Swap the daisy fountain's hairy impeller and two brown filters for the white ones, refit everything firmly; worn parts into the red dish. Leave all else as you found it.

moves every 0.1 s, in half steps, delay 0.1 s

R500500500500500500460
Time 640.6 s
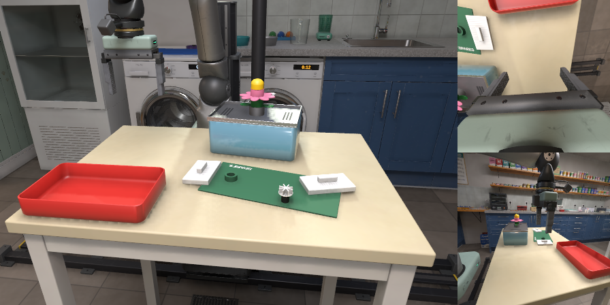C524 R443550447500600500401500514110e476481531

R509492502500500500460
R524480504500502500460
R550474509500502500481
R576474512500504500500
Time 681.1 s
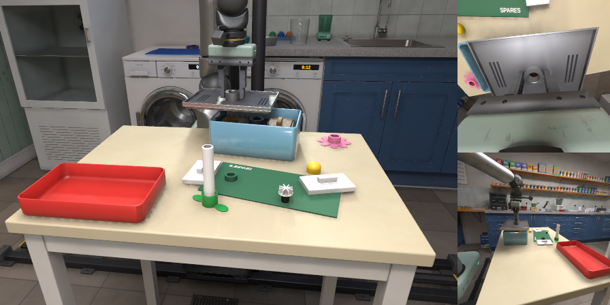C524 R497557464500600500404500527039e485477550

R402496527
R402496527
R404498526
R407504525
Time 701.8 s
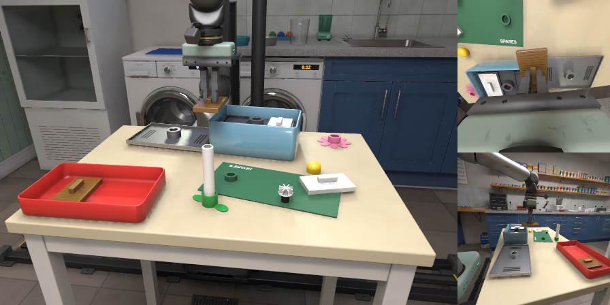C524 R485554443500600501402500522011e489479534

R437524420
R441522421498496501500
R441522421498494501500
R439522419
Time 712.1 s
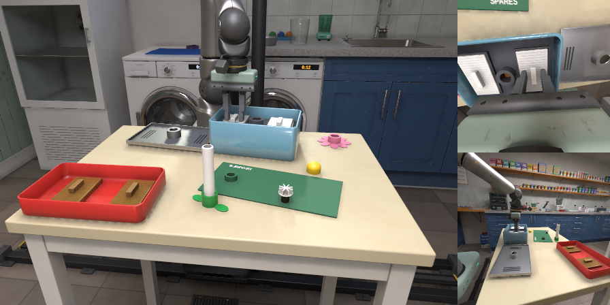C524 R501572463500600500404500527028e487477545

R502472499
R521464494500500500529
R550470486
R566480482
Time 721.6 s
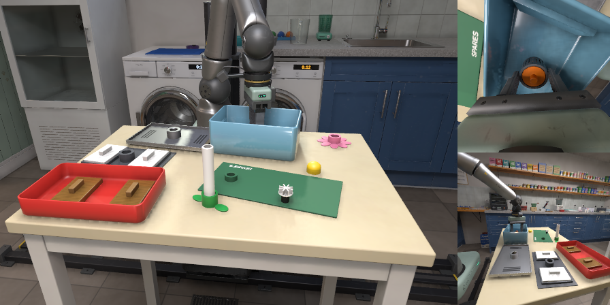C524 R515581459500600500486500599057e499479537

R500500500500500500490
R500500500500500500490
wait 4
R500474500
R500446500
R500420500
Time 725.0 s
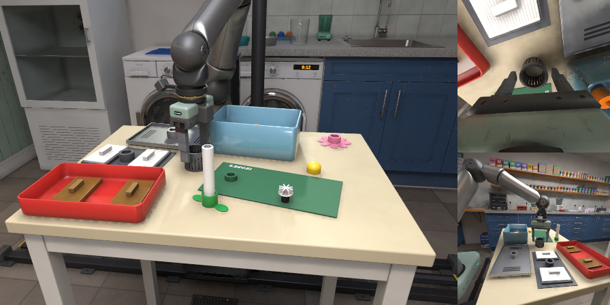C524 R477582431500600500546500589074e506490510

R505440503
R511420509
R527416522500500500492
R547432537
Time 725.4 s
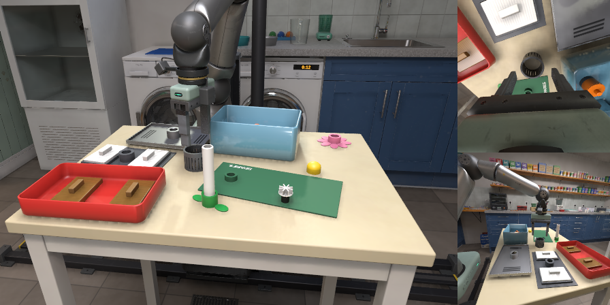C524 R479570432500600500546500589074e504487516

R565456549
R575484556
R580502559
R581510561
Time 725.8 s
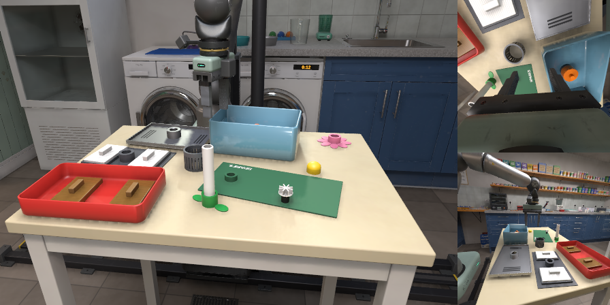C524 R492560442500600499546501589066e501481530

R578516559
R576526558
R563534547
R539540531
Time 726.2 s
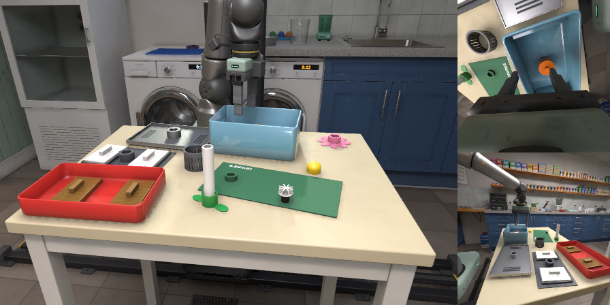C524 R510563455500600499546501589066e495478541

R521534515
hold
R500502500
hold
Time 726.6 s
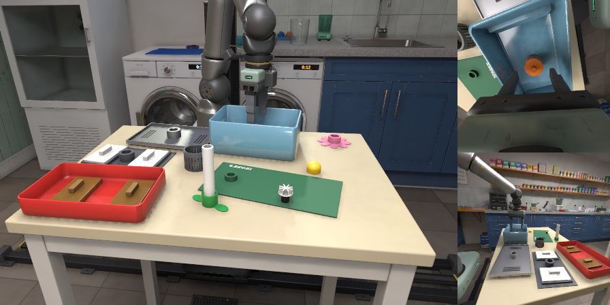C524 R516570459500600500546500589066e495478541

hold
R500524500
R500550500
R500556500
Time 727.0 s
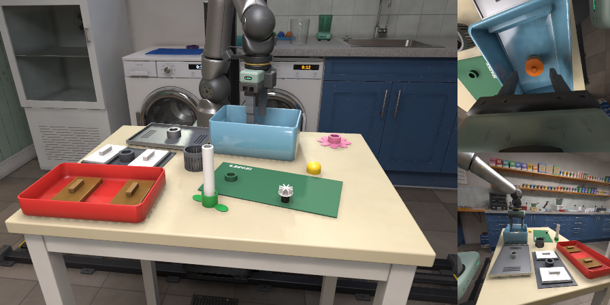C524 R515572459500600500546500589066e496478541

R500546500
R500528500
hold
hold
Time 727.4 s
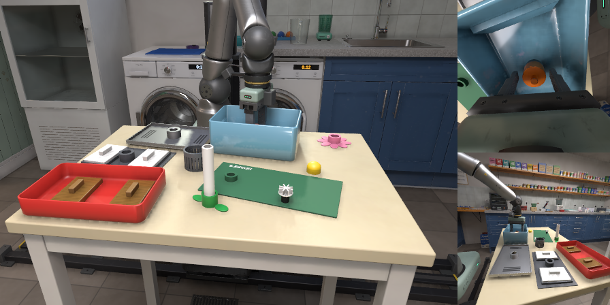C524 R515582459500600500546500589066e500480538

R500498500500500500460
R500500500500500500460
R500500500500500500460
hold
hold
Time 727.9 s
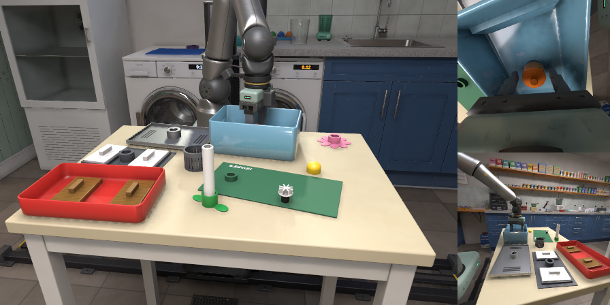C524 R515582459500600500546500589063e500480538

R500500500500500500460
R499500498500500500490
R499500498500500500490
R499500498500500500490
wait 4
R499500498500456500500e506500498
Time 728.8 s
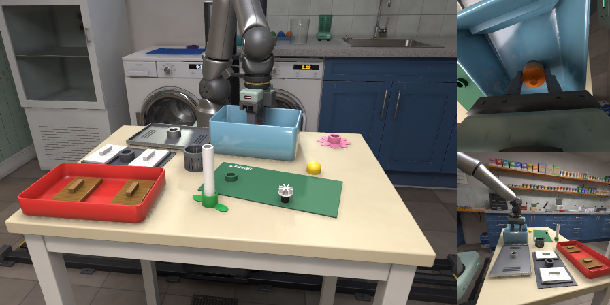C524 R515582460500600500546500589045e500480538

R499500498500412500500
R499500498500398500500
R499500498500396500500
R500500500500396500500
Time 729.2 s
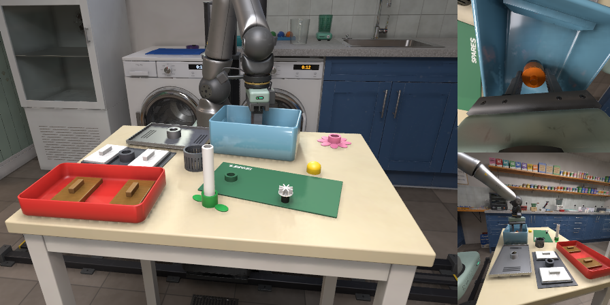C524 R515582459500600500496500600045e500479537

R500500500500398500500
R500500500500398500500
R500500500500398500500
R500500500500398500500
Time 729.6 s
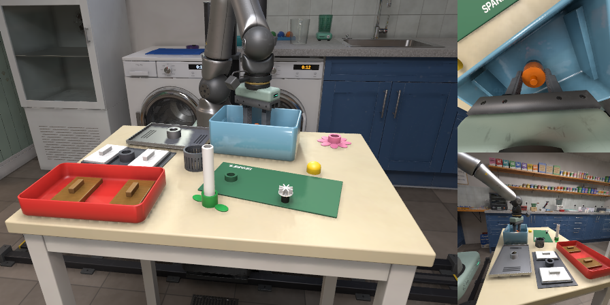C524 R515582459500600500420500560045e498479537

R500500500500398500500
R498500501500398500500
R498500501500398500500
R498500501500398500500
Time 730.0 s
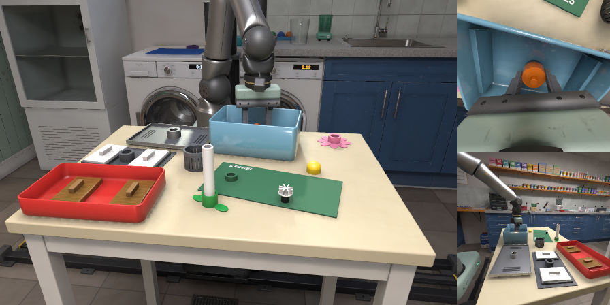C524 R516582459500600500401500485045e497479536

R498500501500398500500
R496500501500398500500
R496500501500398500500
R496500501500398500500e501500502
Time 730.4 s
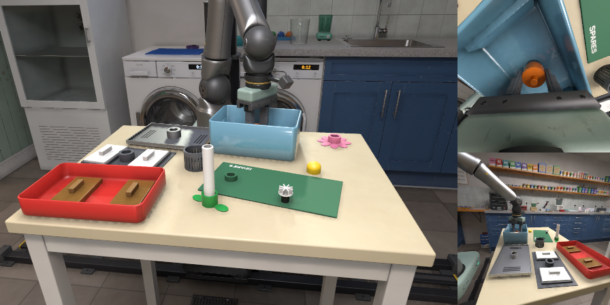C524 R516582459500600500440500420045e496479536

R496500501500398500500
R496500499500398500500
R496500499500398500500
R496500499500398500500
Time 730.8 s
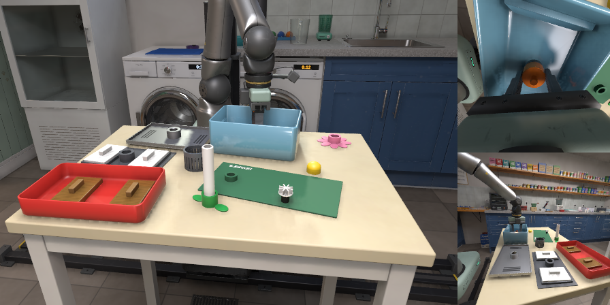C524 R516581459500600500515500401045e495479536

R496500499500398500500
R496500499500398500500
R495500497500406500500
R497500497500442500500
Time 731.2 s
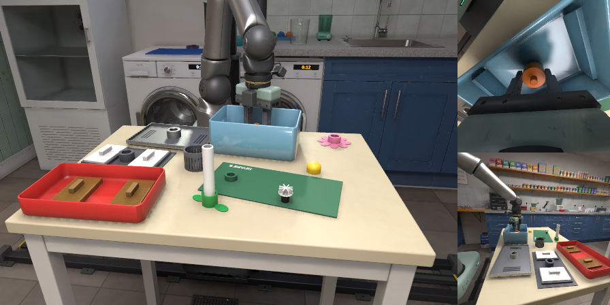C524 R516581460500600500580500440045e494479536

R497500497500480500500
hold
hold
R497500497500502500513
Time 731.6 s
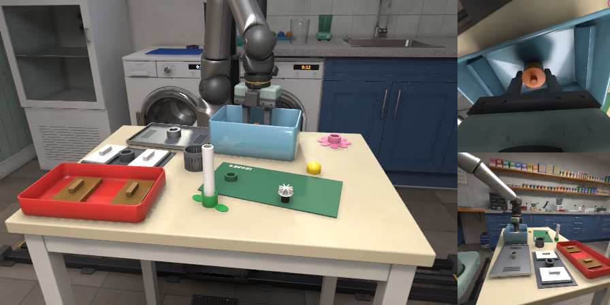C524 R516581460500600500589500455045e494479536

hold
hold
hold
R500500500500508500500
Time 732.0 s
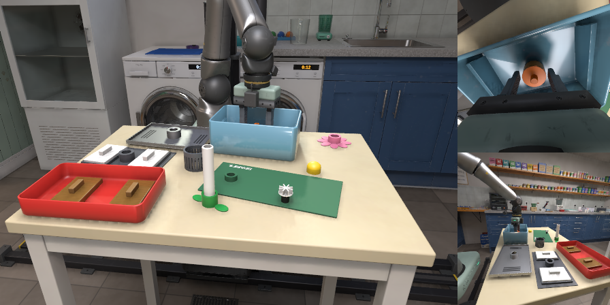C524 R515581459500600500589500454058e494479536

R500500500500544500500
R500500500500582500500
R500500500500600500500
R500500500500602500500
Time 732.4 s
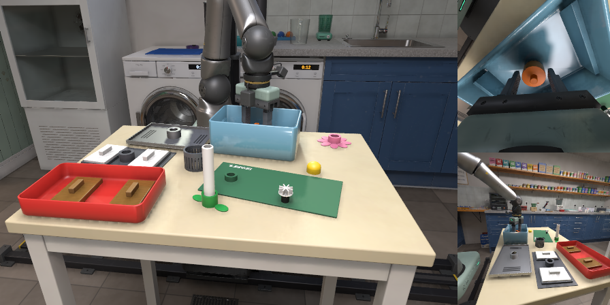C524 R515581459500600500562500422058e494479536

R500500500500602500500e509500502
R500500500500602500500
R502500501500602500500
R500500500502602499500
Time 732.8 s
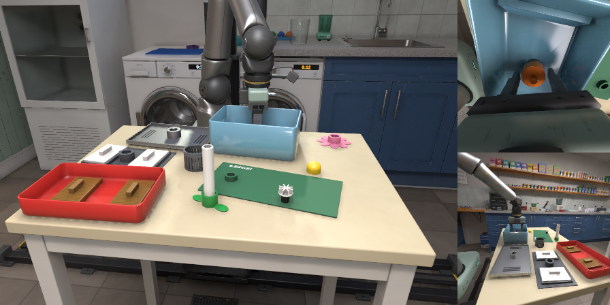C524 R515581459500600500489500401058e495479536

R500500500502602499500
R500500500500602500500
R500500500500602500500
R500500500500602500500
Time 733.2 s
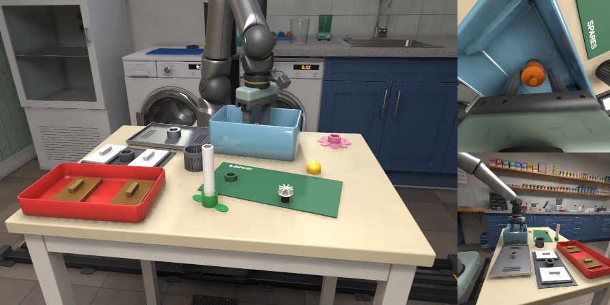C524 R515581459500600500422500438058e496479536

R500500500501602502500
R498500501500602500500
R500500500500602500500e511502503
R500500500500604500500
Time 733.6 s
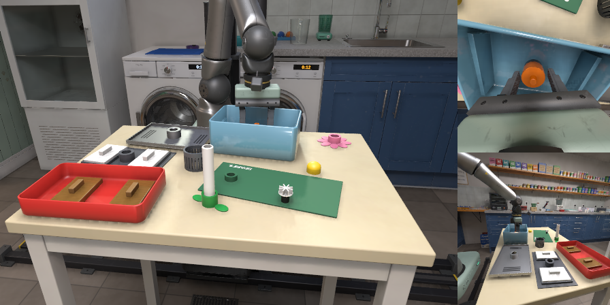C524 R515581459500600500401500511058e496479537

R502500499500602500500
R498500501500602500500
R500500500500602500500
R500500500500602500500
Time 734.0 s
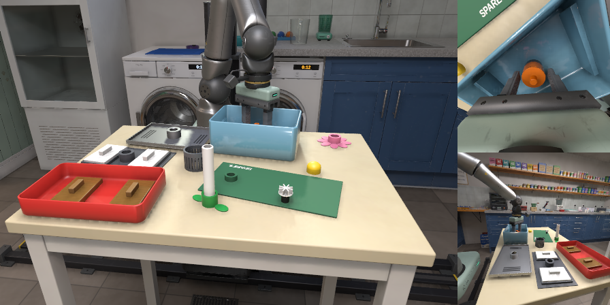C524 R515581459500600500438500578058e498479537

R500500500500602500500
R500500500500602500500
R500500500500602500500
R500500500500596500500e514502505
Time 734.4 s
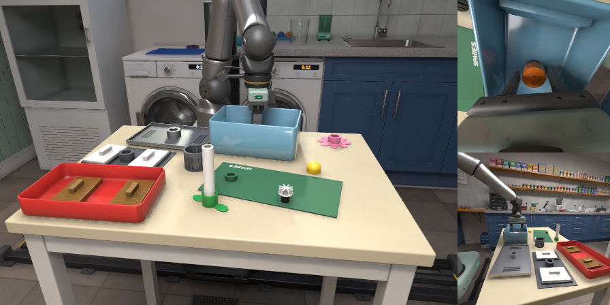C524 R515581459500600500511500599058e499479537

R500500500500560500500
hold
hold
R500500500500500500460
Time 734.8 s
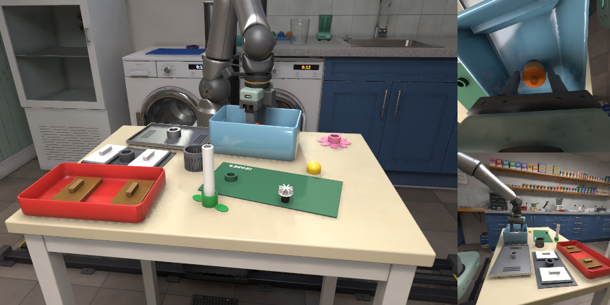C524 R515581459500600500546500589058e501480538

R500500500500500500460
R499500498500500500460
R499500498500500500490
R499500498498492501490
R499500498500456500490
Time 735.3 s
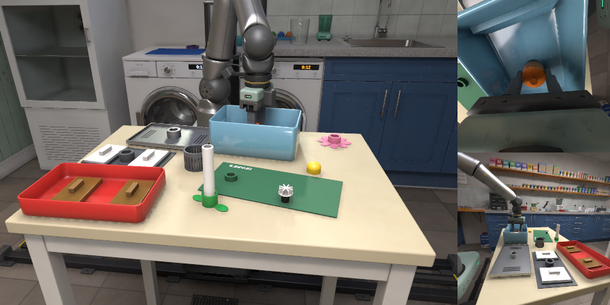C524 R515581459500600500546500589045e501480538

R499500498500418500500
R499500498500400500500
R499500498500396500500
R500500500499398498500
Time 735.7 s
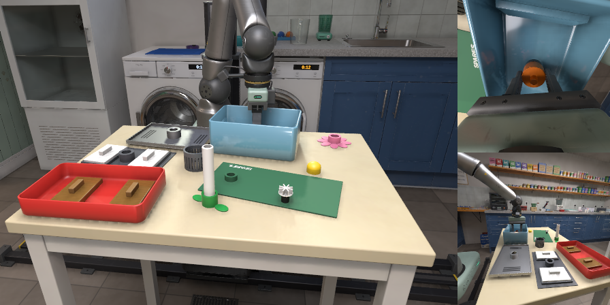C524 R515581459500600500495500600045e500480537

R500500500500398500500
R500500500500398500500
R500500500499398498500
R500500500500398500500
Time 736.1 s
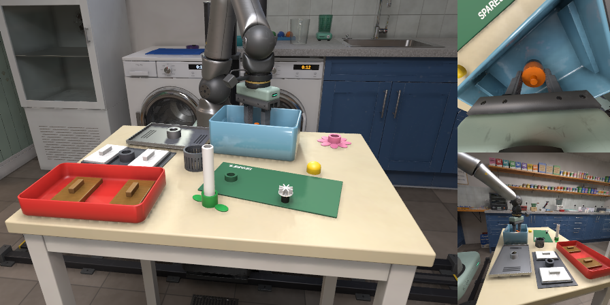C524 R516581459499600500433500574045e498479537

R498500501500396500500
R498500501500398500500
R498500501500398500500
R498500501500398500500
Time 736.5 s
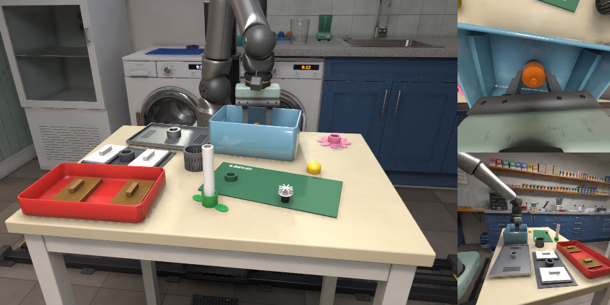C524 R516581459500600500400499495045e497479537

R498500501502398499500
R498500501502398499500
R498500501500398500500
R498500501500398500500
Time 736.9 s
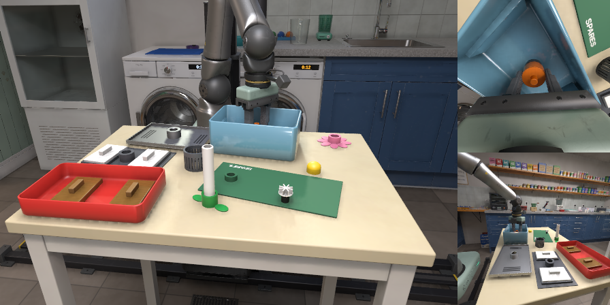C524 R516581459500600500433500426045e495479536

R496500501502398499500e504500499
R496500501502396499500
R496500499500398500500
R498500499500398500500
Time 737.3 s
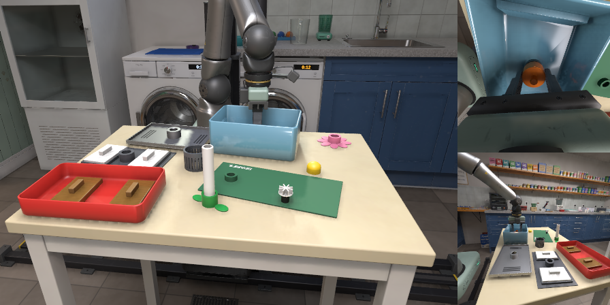C524 R516581459500600500505500400045e495479537

R498500499500398500500
R498500499500398500500
R498500499501406502500
R498500499501442502500
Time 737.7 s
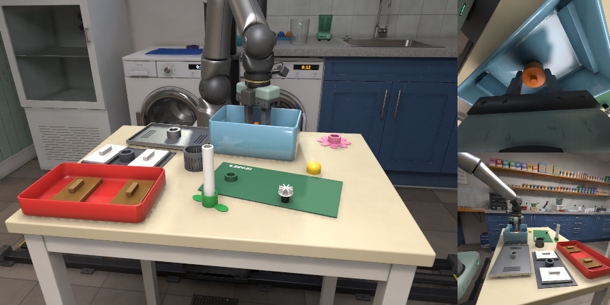C524 R516581460500600500574500433045e494479536

R498500499500480500500
hold
R498500499501500502500
hold
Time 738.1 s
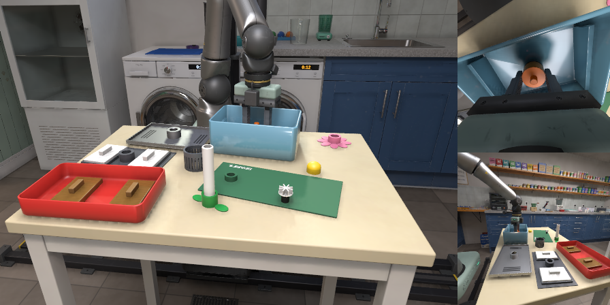C524 R516581460500600500589500455045e494479536

R498500499500500500513
hold
R498500499501502502500
hold
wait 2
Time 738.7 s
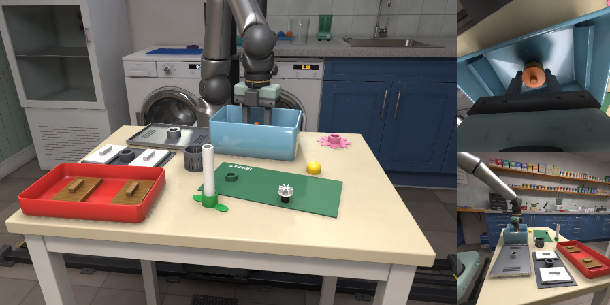C524 R516581460500600500589500455048e494479536

R500500500500508500500
R500500500500542500500
R500500500500580500500
R500500500500596500500
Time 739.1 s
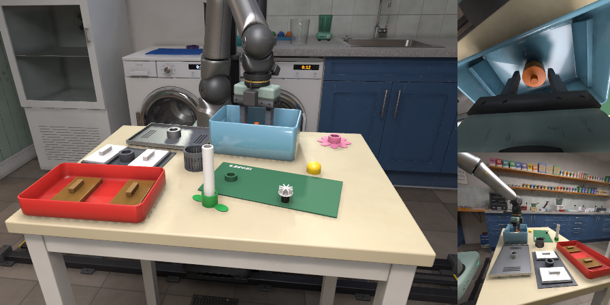C524 R515581459500600500582500443058e494479536

R500500500500598500500
R500500500500598500500
R500500500500598500500
R500500500500598500500
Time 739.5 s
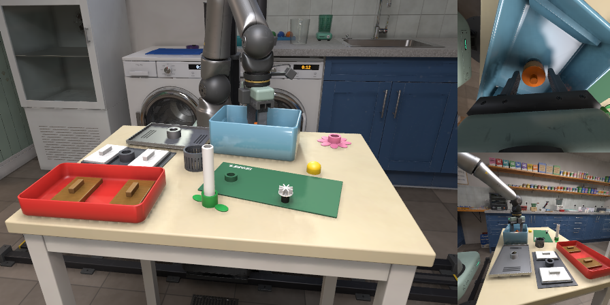C524 R515581459500600500521500402058e494479536

R500500500502598499500e511502501
R500500500502598499500
R502500499500598500500
R498500501501598502500
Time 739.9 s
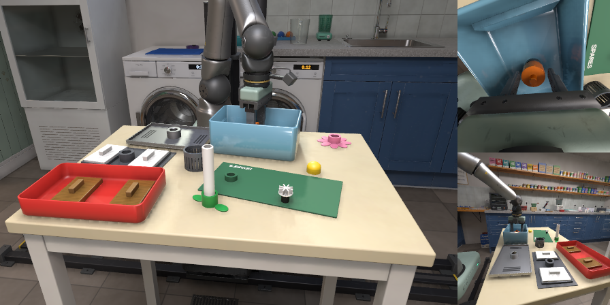C524 R516581459500600500448500414058e496479537

R500500500500598500500
R502500499500598500500
R500500500500600500500
R500500500500600500500
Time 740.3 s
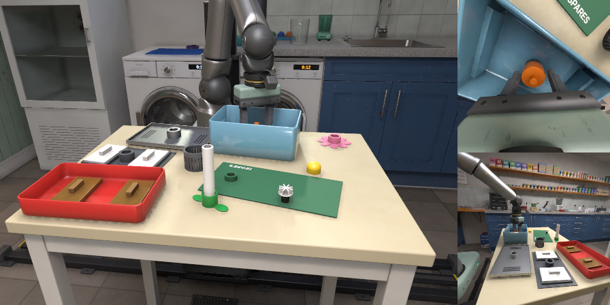C524 R515581459500600500404500473058e496479537

R500500500500598500500
R500500500500598500500
R500500500500592500500
R500500500500556500500
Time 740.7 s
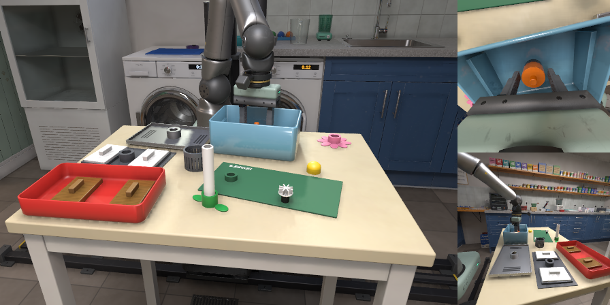C524 R515581459500600500412500547058e497479537

R500500500500518500500
hold
R500500500500500500460
R500500500500500500460
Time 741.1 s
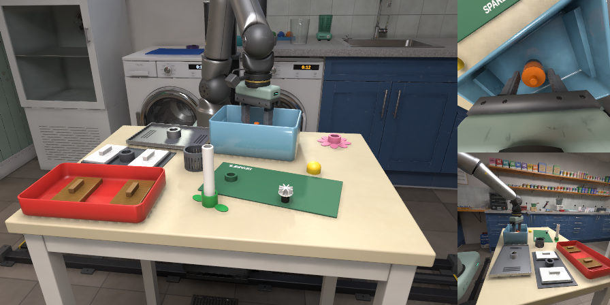C524 R515581459500600500426500567058e497479537

R500500500500500500460
R500500500500500500490
R500500500500492500490
R500500500500458500490e506500500
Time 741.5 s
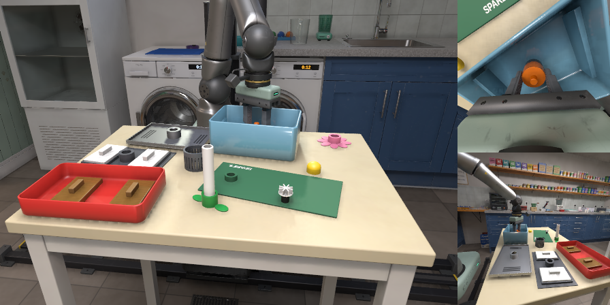C524 R516581459500600500426500567046e497479537

R500500500500420500500
R500500500500404500500
R498500501500402500500
R498500501500402500500
